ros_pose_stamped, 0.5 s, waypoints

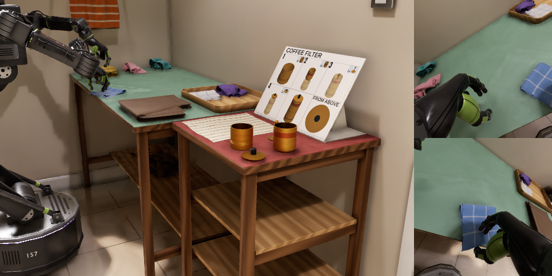R 414 26 815, -12 9 -99, 96 -23 -14, 38, tips 15 21 124, 24 73 125, 6 74 126, -10 40 66, -22 40 59. L 485 223 900, -13 -17 -98, -99 -1 13, 39, tips 15 -20 124, 24 -73 126, 6 -74 125, -10 -40 66, -21 -39 59. Base. Camera -53 -2078 1243, 43 85 -31, 89 -46 -1
right_pose: {position: {x: 0.4137, y: 0.0260, z: 0.8147}, orientation: {x: -0.784, y: -0.616, z: 0.022, w: 0.073}}
right_gripper: {position: 0.0379}
right_thumb: {thumb_x: 0.0148, thumb_y: 0.0205, thumb_z: 0.1239}
right_index: {index_x: 0.0241, index_y: 0.0733, index_z: 0.1250}
right_middle: {middle_x: 0.0062, middle_y: 0.0737, middle_z: 0.1255}
right_ring: {ring_x: -0.0098, ring_y: 0.0403, ring_z: 0.0658}
right_little: {little_x: -0.0217, little_y: 0.0396, little_z: 0.0590}
left_pose: {position: {x: 0.4851, y: 0.2225, z: 0.9004}, orientation: {x: 0.710, y: -0.696, z: 0.016, w: 0.106}}
left_gripper: {position: 0.0389}
left_thumb: {thumb_x: 0.0146, thumb_y: -0.0197, thumb_z: 0.1239}
left_index: {index_x: 0.0238, index_y: -0.0735, index_z: 0.1258}
left_middle: {middle_x: 0.0060, middle_y: -0.0738, middle_z: 0.1255}
left_ring: {ring_x: -0.0102, ring_y: -0.0398, ring_z: 0.0658}
left_little: {little_x: -0.0214, little_y: -0.0388, little_z: 0.0592}
base: {forward: 0.0000, left: 0.0000, turn_left: 0.000}

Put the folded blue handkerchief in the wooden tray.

right_pose: {position: {x: 0.4128, y: 0.0190, z: 0.8115}, orientation: {x: -0.705, y: -0.705, z: 0.030, w: 0.070}}
right_thumb: {thumb_x: 0.0149, thumb_y: 0.0205, thumb_z: 0.1239}
right_index: {index_x: 0.0241, index_y: 0.0732, index_z: 0.1250}
right_middle: {middle_x: 0.0060, middle_y: 0.0734, middle_z: 0.1253}
right_ring: {ring_x: -0.0099, ring_y: 0.0405, ring_z: 0.0655}
right_little: {little_x: -0.0213, little_y: 0.0396, little_z: 0.0587}
left_pose: {position: {x: 0.4850, y: 0.2227, z: 0.9002}, orientation: {x: 0.710, y: -0.696, z: 0.016, w: 0.106}}
left_gripper: {position: 0.0393}
left_thumb: {thumb_x: 0.0147, thumb_y: -0.0197, thumb_z: 0.1239}
left_index: {index_x: 0.0238, index_y: -0.0738, index_z: 0.1259}
left_ring: {ring_x: -0.0102, ring_y: -0.0397, ring_z: 0.0658}
left_little: {little_x: -0.0211, little_y: -0.0388, little_z: 0.0592}
base: {forward: 0.0002, left: 0.0000, turn_left: 0.000}
